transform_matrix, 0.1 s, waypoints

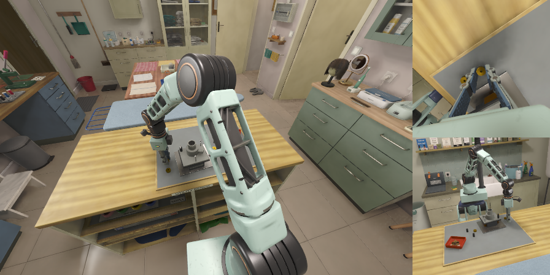R 497 256 38, 0 0 -100, 98 -19 0, 23. Base. Camera 2 122 649, 71 -11 -69, -16 -99 0
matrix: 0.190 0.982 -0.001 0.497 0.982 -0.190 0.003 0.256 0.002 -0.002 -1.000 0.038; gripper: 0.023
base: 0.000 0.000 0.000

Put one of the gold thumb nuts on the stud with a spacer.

matrix: 0.201 0.980 -0.007 0.497 0.980 -0.201 0.001 0.256 0.000 -0.007 -1.000 0.083; gripper: 0.018
